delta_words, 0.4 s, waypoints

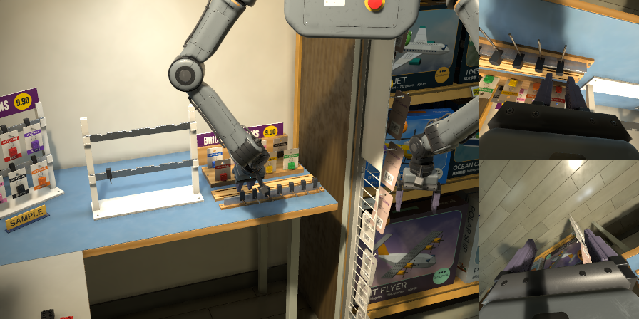R 524 892 1490, 0 100 0, -99 0 17, 94. L 1 917 1688, -18 82 54, -95 0 -31, 28. Base. Camera 992, -1 44 90, 100 1 0

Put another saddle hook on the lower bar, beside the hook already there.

R right 0 L left 6 down 32 away 14 tipaway 0 B500500500
